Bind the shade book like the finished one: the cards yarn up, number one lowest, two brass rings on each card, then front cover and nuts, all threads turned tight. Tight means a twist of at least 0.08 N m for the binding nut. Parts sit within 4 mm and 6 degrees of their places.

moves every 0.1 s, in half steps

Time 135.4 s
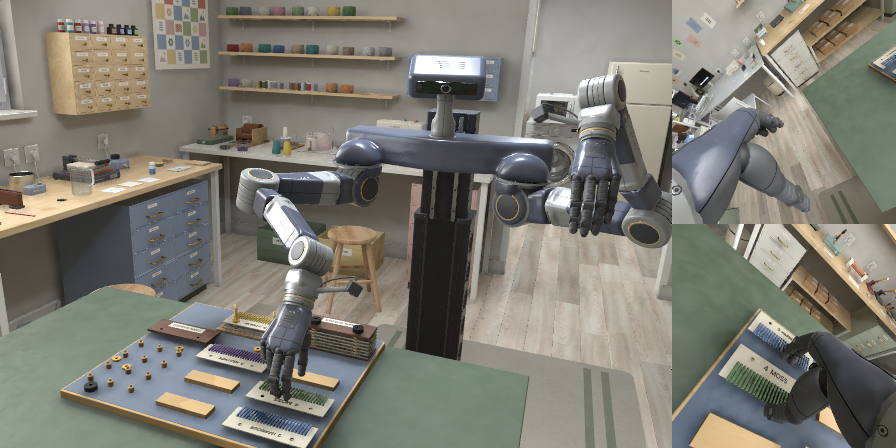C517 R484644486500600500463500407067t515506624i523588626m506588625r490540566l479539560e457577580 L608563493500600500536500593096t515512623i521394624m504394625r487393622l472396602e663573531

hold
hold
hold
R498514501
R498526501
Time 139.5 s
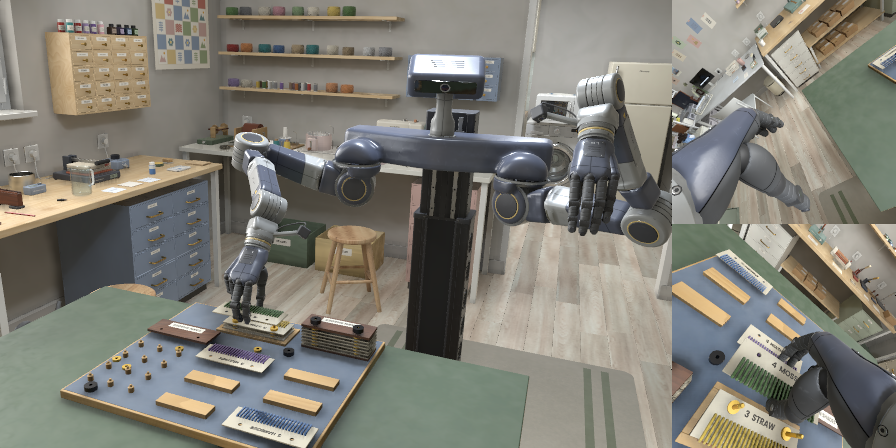C517 R457634542500600500464500407054t515512624i524582626m506582625r490541557l478541552e445564639 L608563493500600500536500593096t515512623i521394624m504394625r487393622l472396602e663573531

R488496526
hold
hold
hold
R505502516
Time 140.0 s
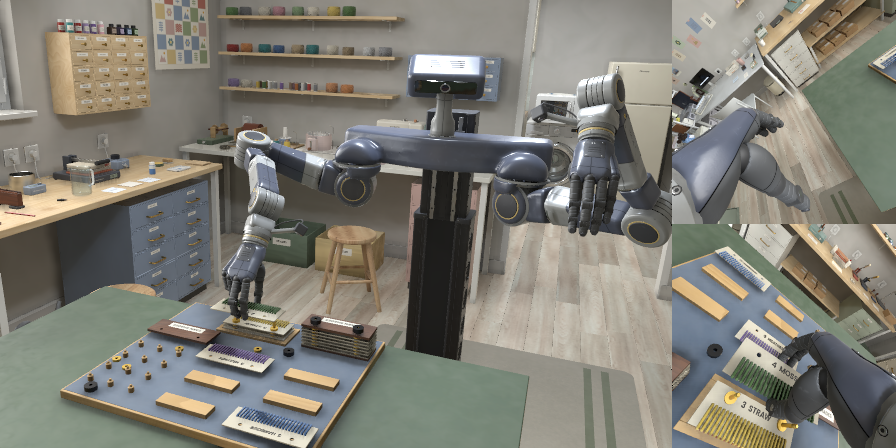C517 R456633544500600500464500407054t515512624i524582626m506582625r490541557l478541552e446563643 L608563493500600500536500593096t515512623i521394624m504394625r487393622l472396602e663573531

R509504530
R513504546
R518506557e519490551
R516506551e520488544
R512506535
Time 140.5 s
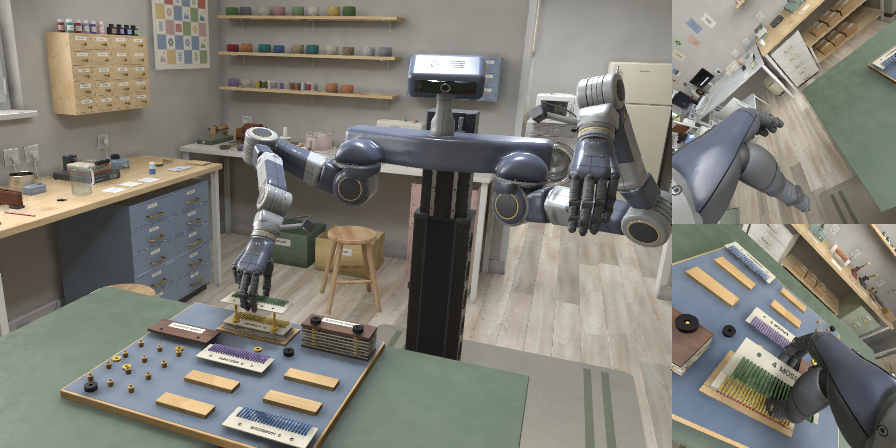C517 R460634556500600500464500407054t515512624i524582626m506582625r490541557l478541552e450562654 L608563493500600500536500593096t515512623i521394624m504394625r487393622l472396602e663573531

R506508517
R501512506t501507500r500501500
R501512502
R500510500
hold
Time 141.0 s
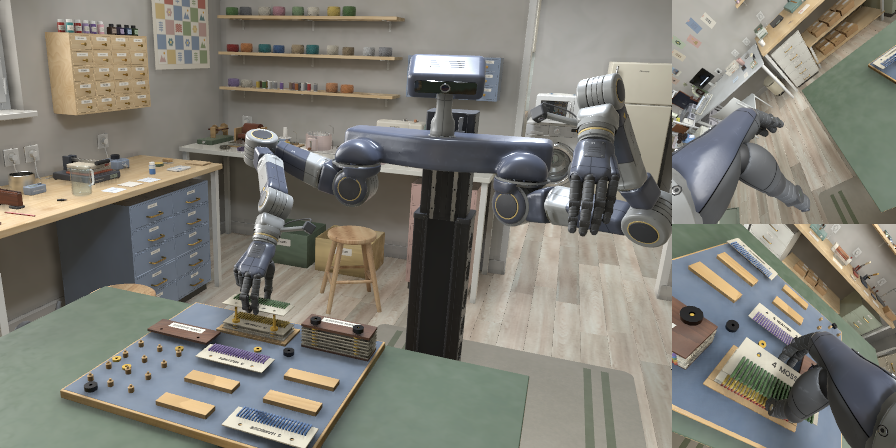C517 R460636557500600500464500407054t516512624i524582626m506582625r490542558l478541552e450564656 L608563493500600500536500593096t515512623i521394624m504394625r487393622l472396602e663573531

R500504500
R503504501
R504504502
R502504503
R500504504
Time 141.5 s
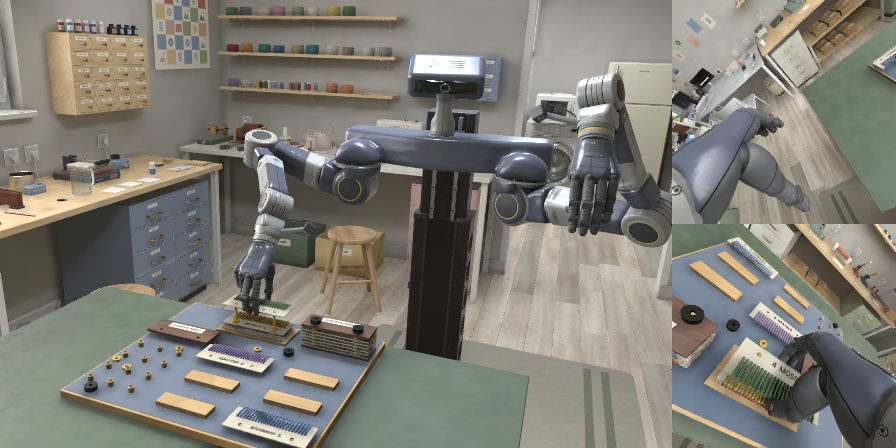C517 R460637557500600500464500407054t516512624i524582626m506582625r490542558l478541552e450565655 L608563493500600500536500593096t515512623i521394624m504394625r487393622l472396602e663573531

R498504504
hold
R501506502
R503506501
hold
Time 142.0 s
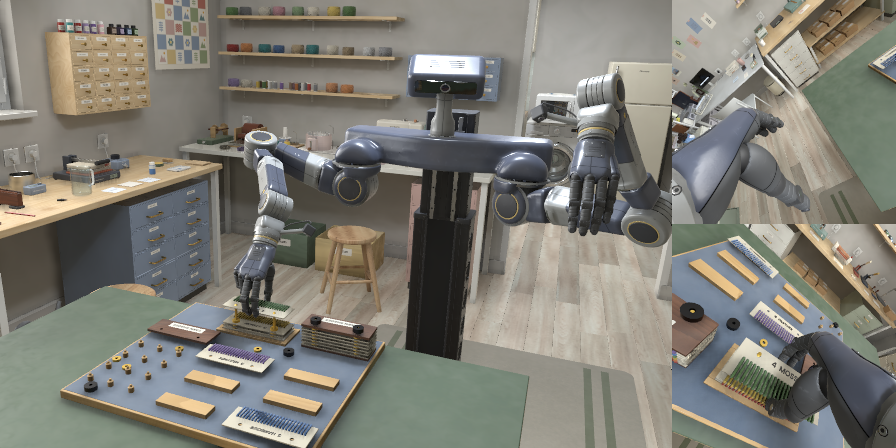C517 R460638558500600500464500407054t516512624i524582626m506582625r490542558l478541552e450565656 L608563493500600500536500593096t515512623i521394624m504394625r487393622l472396602e663573531

hold
R501506502
R501510502
R500508500
R500506500
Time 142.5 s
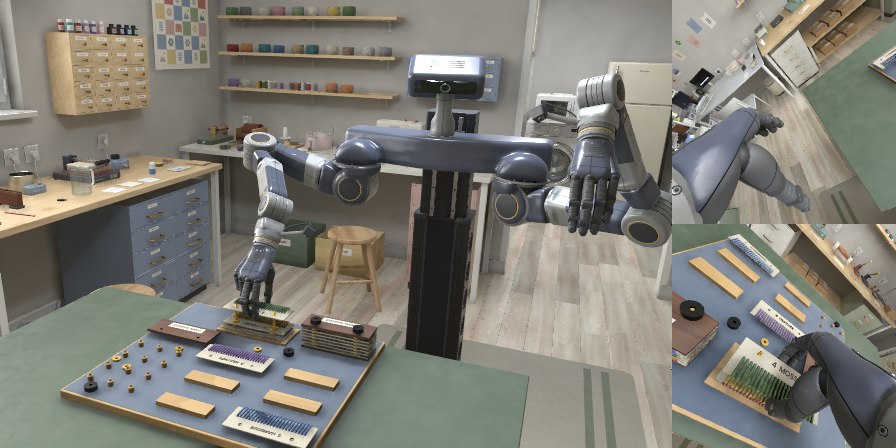C517 R460639557500600500464500407054t516512624i524582626m506582625r490542558l478541552e449566655 L608563493500600500536500593096t515512623i521394624m504394625r487393622l472396602e663573531

hold
R503502501
hold
R502502503
hold
R500502504
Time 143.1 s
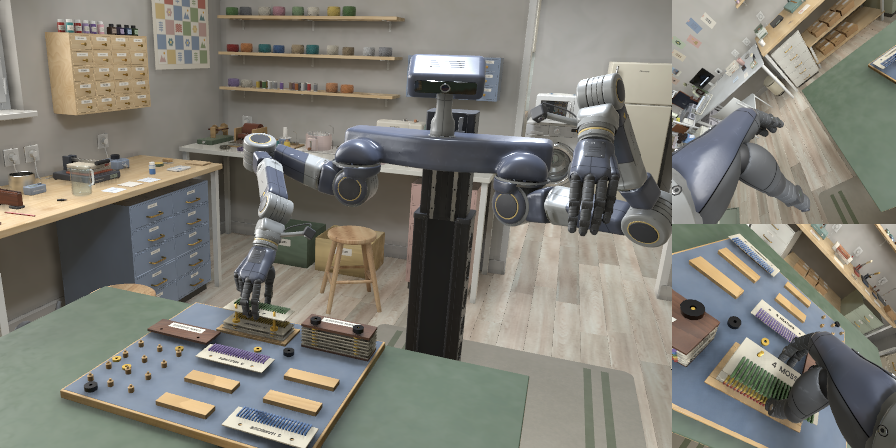C517 R460639558500600500464500407054t516512624i524582626m506582625r490542558l478541552e449567655 L608563493500600500536500593096t515512623i521394624m504394625r487393622l472396602e663573531

hold
R499502503
R498502501
hold
R501504502
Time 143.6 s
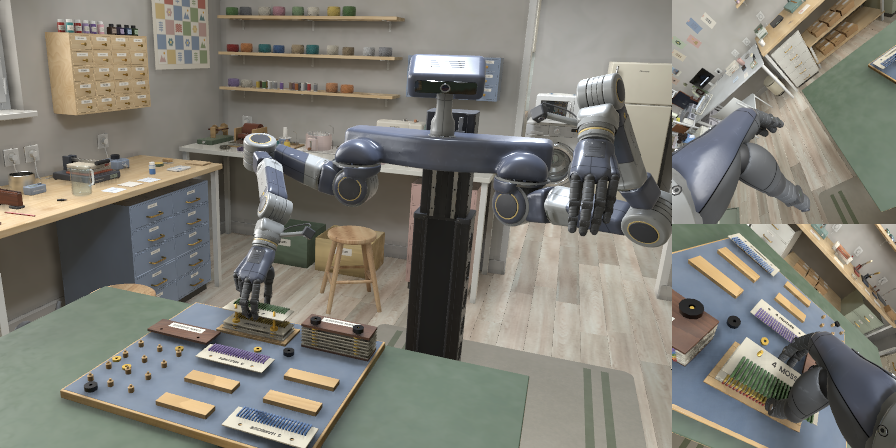C517 R460640558500600500464500407054t516512625i524582626m506582625r490542558l478541552e449567655 L608563493500600500536500593096t515512623i521394624m504394625r487393622l472396602e663573531

R503506501
hold
hold
hold
R501512502
R501522502e496508493
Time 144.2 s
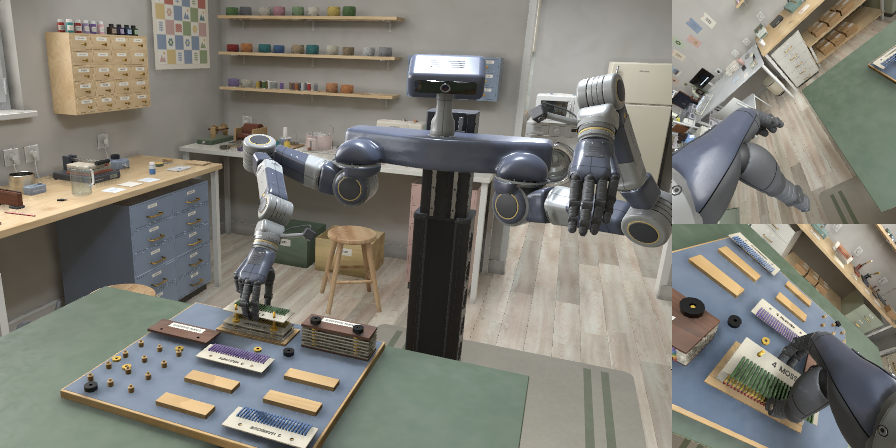C517 R460641558500600500464500407054t516512625i524582626m506582625r490542558l478541552e449568655 L608563493500600500536500593096t515512623i521394624m504394625r487393622l472396602e663573531

R501528502e495512496
R501526502t499505500i499498500m501497500e496516498
R501518502t500502500i500499500m500499500e497510499
Rt500499500i500501500m500501500e499500494
Rt500498500i500502500m499502500
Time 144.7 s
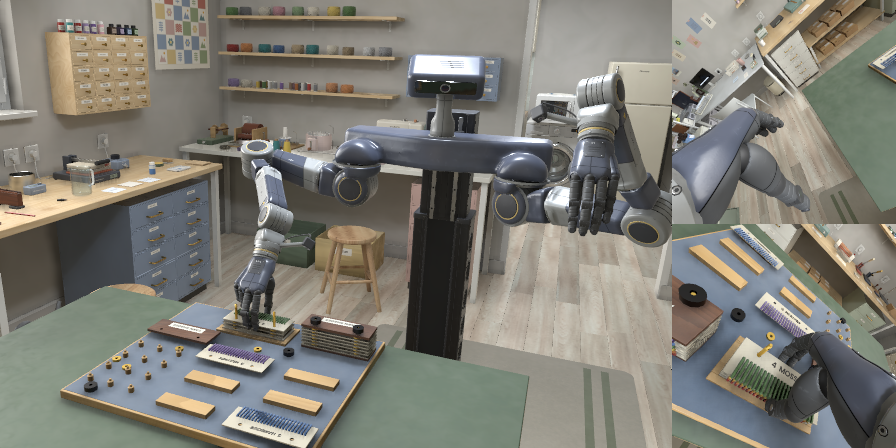C517 R460646557500600500464500407056t515511625i524582626m506582625r490542558l478541552e448572654 L608563493500600500536500593096t515512623i521394624m504394625r487393622l472396602e663573531

Rt500497500i500504500m500504500
Rt500496500i500505500m500504500
Rt500496500i500503500r500500502l500500502
Rm500502500r500498503l501498503
Rr500497504l501498503
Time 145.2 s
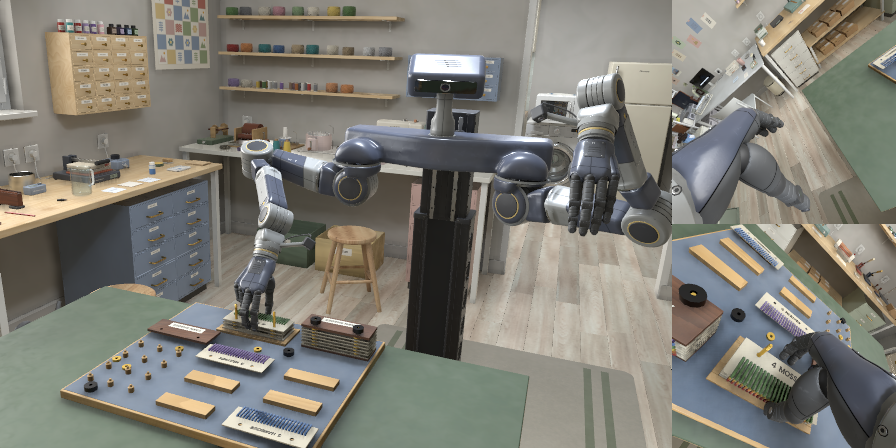C517 R460646557500600500464500407065t515507625i524587626m506587625r490542559l478541554e448572654 L608563493500600500536500593096t515512623i521394624m504394625r487393622l472396602e663573531

Rr500498504l500499502
Rr500499503l500500502
Rl500500502
Rr500500502
R501500502i500501500l500500502
R501490502
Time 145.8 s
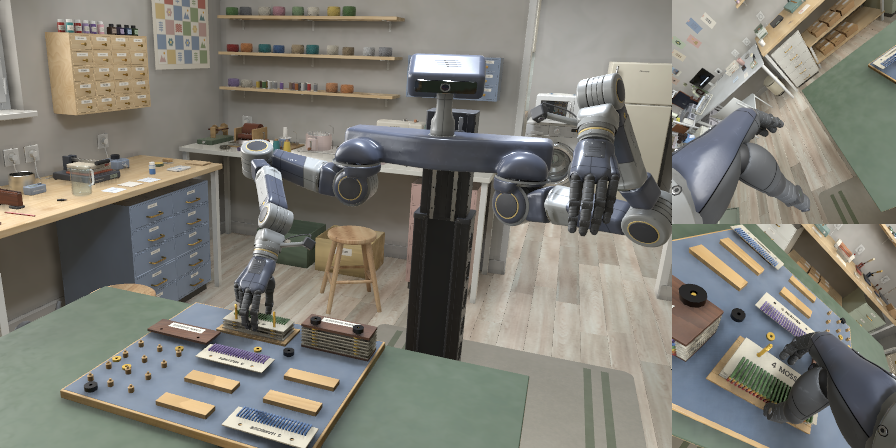C517 R460646557500600500464500407066t515506625i524587626m506587625r490539564l478539558e448571654 L608563493500600500536500593096t515512623i521394624m504394625r487393622l472396602e663573531

R501474502r500501501
R501456502r500501501l501500501
R501446502
R501454502e511472510
R501468502e505500509
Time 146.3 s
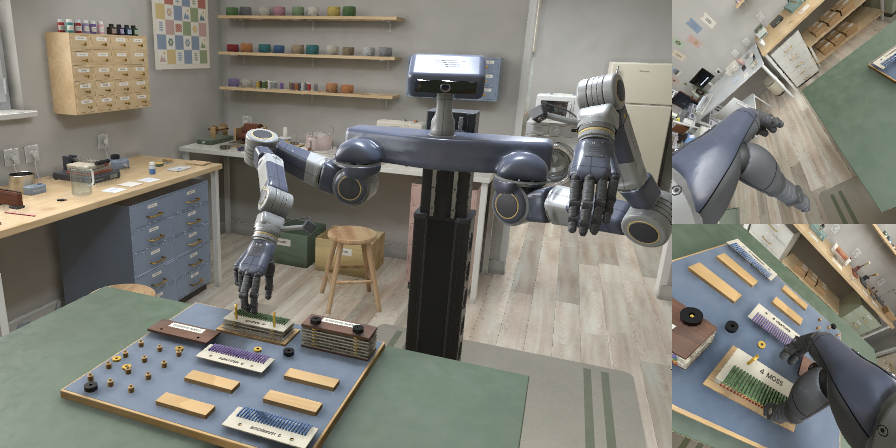C517 R460634558500600500464500407066t515506625i524588626m506587625r490540566l479539559e450564656 L608563493500600500536500593096t515512623i521394624m504394625r487393622l472396602e663573531

R501484502e501508506
hold
hold
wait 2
Rt500498500i499503500m500495499
Rt500492500i497508500m499478490
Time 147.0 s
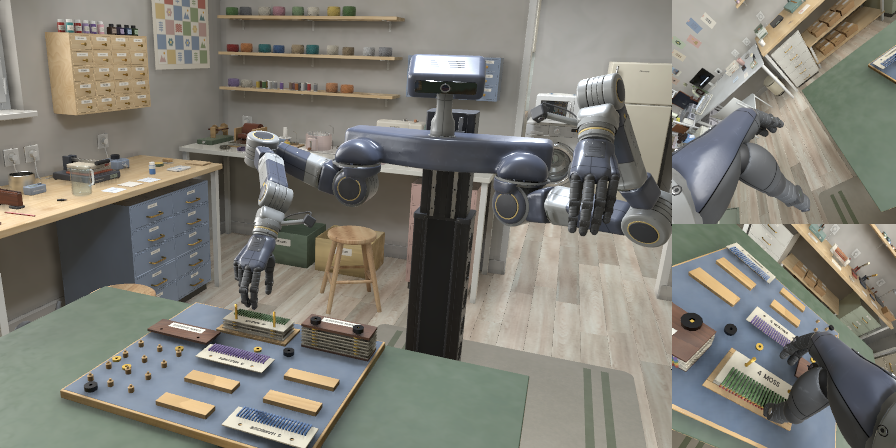C517 R460632558500600500464500407067t515505625i523590626m506584625r490540566l479539559e450565657 L608563493500600500536500593096t515512623i521394624m504394625r487393622l472396602e663573531

Rt500486499i495514499m499464472
Rt500489500i494514498m500464459
Rt500490499i495509498m501479461
Rt500494499
Rt500496499
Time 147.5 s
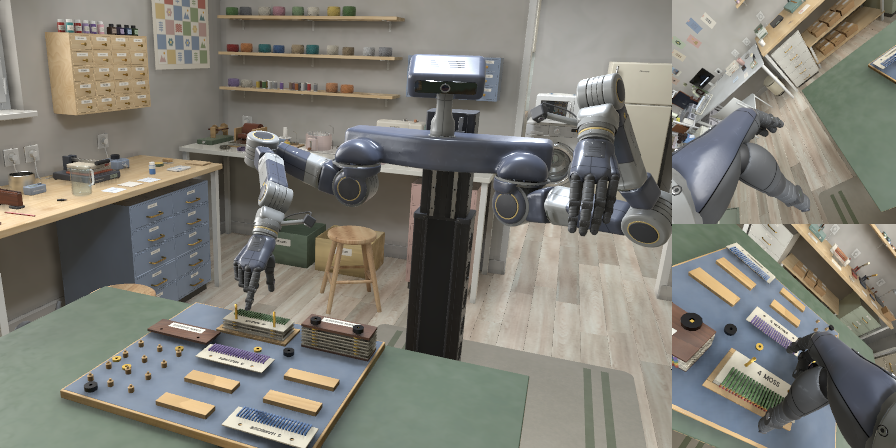C517 R460632558500600500464500407070t515489624i516605624m506544576r490540566l479539559e450565657 L608563493500600500536500593096t515512623i521394624m504394625r487393622l472396602e663573531

Ri499501500m500500497
hold
hold
R482506490t500503501i500490502
R462510476t500511501i500488502
R440516459t500511501i500486501
